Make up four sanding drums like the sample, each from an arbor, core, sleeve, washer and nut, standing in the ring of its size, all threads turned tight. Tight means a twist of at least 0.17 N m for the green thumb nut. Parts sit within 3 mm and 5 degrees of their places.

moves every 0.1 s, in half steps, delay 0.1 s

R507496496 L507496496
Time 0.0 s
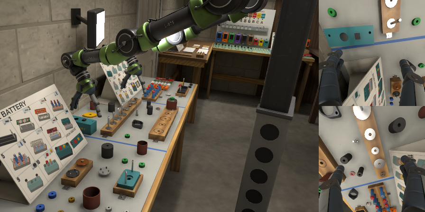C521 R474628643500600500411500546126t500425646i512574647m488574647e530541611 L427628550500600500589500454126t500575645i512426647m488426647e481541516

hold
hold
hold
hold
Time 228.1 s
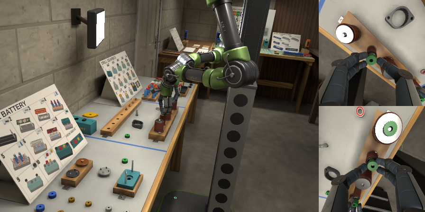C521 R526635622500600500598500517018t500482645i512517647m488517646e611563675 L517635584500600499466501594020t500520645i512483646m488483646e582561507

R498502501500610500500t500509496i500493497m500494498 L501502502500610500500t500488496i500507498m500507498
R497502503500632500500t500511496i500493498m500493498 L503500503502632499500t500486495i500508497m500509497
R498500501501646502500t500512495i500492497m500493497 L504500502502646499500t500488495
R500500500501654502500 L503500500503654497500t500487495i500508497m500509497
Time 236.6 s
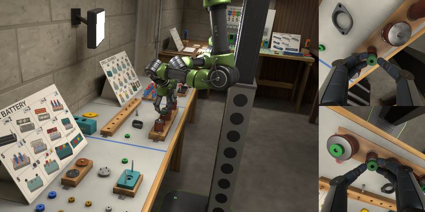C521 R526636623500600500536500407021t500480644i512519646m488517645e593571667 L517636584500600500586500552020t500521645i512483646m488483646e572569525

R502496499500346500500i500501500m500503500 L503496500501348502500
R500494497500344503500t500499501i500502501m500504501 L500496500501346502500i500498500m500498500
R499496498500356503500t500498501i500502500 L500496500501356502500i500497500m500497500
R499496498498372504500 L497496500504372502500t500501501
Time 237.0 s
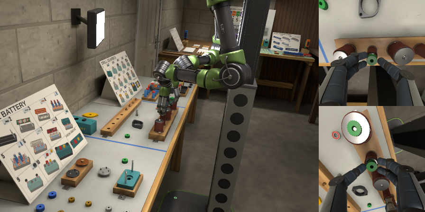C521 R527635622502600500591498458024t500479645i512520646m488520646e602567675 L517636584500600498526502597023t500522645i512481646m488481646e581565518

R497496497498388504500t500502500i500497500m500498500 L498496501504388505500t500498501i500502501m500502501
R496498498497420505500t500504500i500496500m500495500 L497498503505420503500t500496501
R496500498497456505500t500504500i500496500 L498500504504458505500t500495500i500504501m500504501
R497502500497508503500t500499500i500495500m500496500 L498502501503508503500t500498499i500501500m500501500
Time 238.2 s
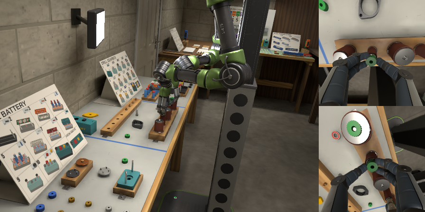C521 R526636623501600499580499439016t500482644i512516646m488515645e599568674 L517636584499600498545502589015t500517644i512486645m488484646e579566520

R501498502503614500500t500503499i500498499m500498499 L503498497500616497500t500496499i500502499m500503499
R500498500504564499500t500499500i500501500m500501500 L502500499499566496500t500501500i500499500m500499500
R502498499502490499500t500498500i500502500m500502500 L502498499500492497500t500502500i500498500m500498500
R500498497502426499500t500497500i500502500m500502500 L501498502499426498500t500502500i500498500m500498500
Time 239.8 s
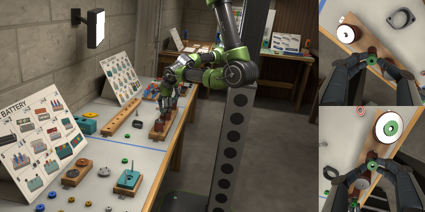C521 R526635622500600500596500527019t500481646i512518646m488517647e613563675 L517635584500600499457501590017t500519644i512485645m488484646e580560506

Rt500505498i500495499m500496499 L500500500
Rt500506498i500494498m500495499 Li500508497m500509497
Rt500507498i500493498
R500500500500504500500t500509497i500492497m500494498 L500500500500504500500i500508498
R501502502500528500500 L502500499500528500500
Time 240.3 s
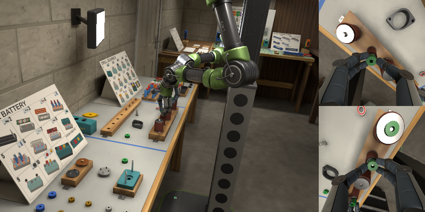C521 R526635622500600500596500528016t500483645i512517646m488516646e613563674 L517636584500600500456500590016t500518644i512486645m488485645e580560505

R501502502500558500500i500491497m500493497 L502500499499556498500
R501502502500584500500m500493498 L501502502500584500500
R498502501501610502500t500510496m500493498 L501502502500610500500
R498502501501632502500t500512495i500491497 L503502503502632499500
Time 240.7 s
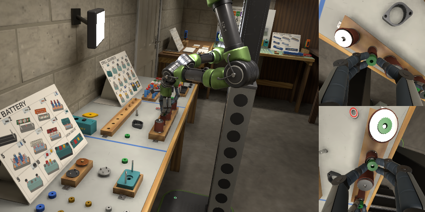C521 R526636622501600500600499506016t500483645i512516646m488515646e610563676 L517636583500600499476501597015t500518644i512486646m488485645e582561509

R498502501501646502500t500513495i500490497m500492497 L503502503503648497500
R498502501501654502500t500513495 L501500502503654497500
R501500502503656500500 L502500499502656496500
R501500502503652500500t500510497i500492498m500493498 L503500497500652497500t500492498i500506498m500507498
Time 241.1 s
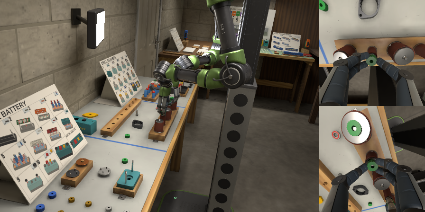C521 R526636622500600498580499440015t500483645i512516646m488515646e599568674 L517636584499600499546502589015t500518644i512486646m488485645e580566520

R503500500504616499500t500504499i500497499m500497499 L503500497499616496500t500497499i500502499m500503499
R503500500504566499500t500499500i500501500m500501500 L502500499499566496500t500501500i500499500m500499500
R502500499502492499500t500498500i500502500m500502500 L502500499499492496500t500502500i500498500m500498500
R502500499502426499500t500497500i500503500m500503500 L503500500499426498500t500502500i500498500m500498500
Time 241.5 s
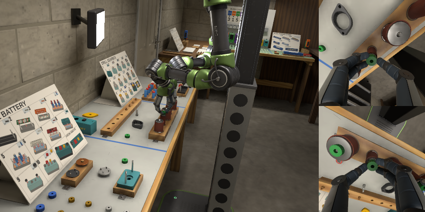C521 R526636623499600500526500403017t500482645i512517646m488516646e593571666 L517636584499600500591501542017t500519644i512485646m488484645e571570525

R502498499502380499500t500497500i500503500m500503500 L503498500500378500500
R502496499500356500500 L501496502500356500500m500499500
R502496499500348500500m500503500 L501494502501346502500
R502496499498346501500t500499500i500501500 L500496500501346502500
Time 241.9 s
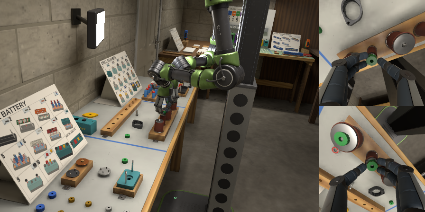C521 R526636622501600500567499425024t500479645i512520646m488519646e597569671 L517636584500600499562501579021t500521644i512483646m488482646e577567522

R499496498500356503500t500499500i500501500m500502500 L500496500501358502500t500499500
R499496498498372504500i500501500m500502500 L498496501503372503500t500498500
R496496498498388504500t500503500i500497500m500498500 L497496503504388505500t500503501i500501501m500501501
R496498498497420505500t500504500i500496500m500496500 L498498504504420505500i500502501m500503501
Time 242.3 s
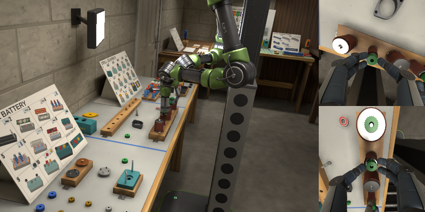C521 R527635622502600501600498501026t500478645i512521646m488521646e609564676 L517635583501600497482503598021t500521644i512483646m488482646e582561510

R496500498498456504500t500504500i500496500 L498500504505456503500t500500501i500499500m500499500
R497502500497508503500t500499500i500496500m500496500 L500502503504508502500t500492498i500504498m500503498
R500502500498550501500t500502500i500499500m500499500 L500502500501550502500t500486496i500508497m500507497
R500502503498582501500t500506498i500496499m500497499 L501502502500582500500
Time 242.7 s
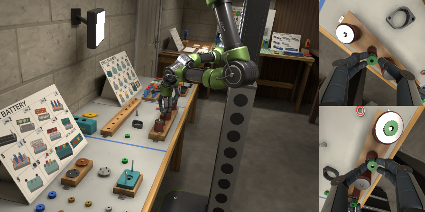C521 R526635622500600501597500525020t500481645i512518647m488517646e612563675 L517635584500600500459501591020t500521645i512484646m488483646e581560506

R498502501500610500500t500509497i500495498m500496498 L500502503500610500500t500491497m500507498
R497500503501632502500t500506498i500496498m500497499 L501500504502632499500t500490496i500508497m500507498
R498500501501646502500t500507497i500495498 L501500502502648499500t500489496i500509497m500508498
R498498501503654503500t500508497i500494498m500497499 L501500502503654497500
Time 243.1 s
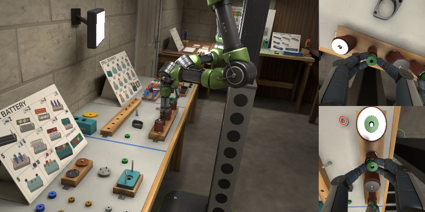C521 R526636622501600499597499475017t500482645i512516646m488515645e605565676 L517636584500600498507502600016t500518644i512485646m488485645e583563515

R500500500501656502500t500509497i500493498m500495499 L503500500503656497500
R501498502503652500500t500507497i500494498 L503500500502652496500t500492497i500507498m500507498
R503498500502614499500t500503499i500498499m500498499 L502500499500616497500t500497499i500503499m500503499
R500498500503564497500t500499500i500501500m500501500 L502500499499566496500t500501500i500499500m500499500
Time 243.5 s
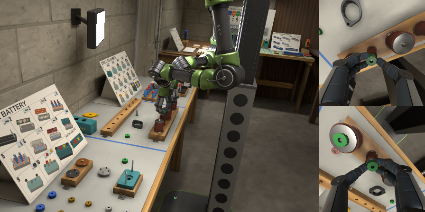C521 R526636623499600499540499409016t500483644i512517646m488515646e594571667 L517636584498600500583501556016t500518644i512485646m488485645e572569525

R502498499502490499500t500498500i500502500m500503500 L502498499499490498500t500502500i500498500m500498500
R500498497502426499500t500497500i500503500m500503500 L501498502499426498500t500502500i500498500m500497500
R502496499500380500500i500502500 L501498502500378500500i500498500
R502496499501356502500 L501496502500356500500m500499500
